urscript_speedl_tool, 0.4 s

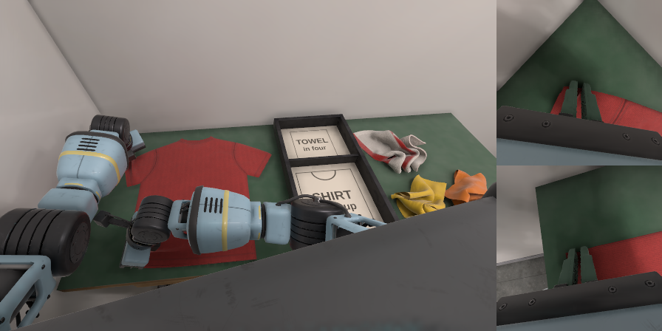R -300 582 176, -57 82 -7, -9 1 100, 7. L -395 582 491, -25 91 34, 81 0 59, 8. Base. Head -15 52. Camera 1399, 0 79 62, 100 0 0

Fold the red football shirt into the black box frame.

speedl(in_tool([-0.001, 0.006, -0.001, 0.00, 0.01, -0.01]), a=5) # right
rq_move(246) # right
speedl(in_tool([0.001, 0.008, 0.000, 0.01, 0.01, 0.00]), a=5) # left
rq_move(243) # left
set_base([0.000, 0.000, 0.000])
set_head([0.00, 0.00])
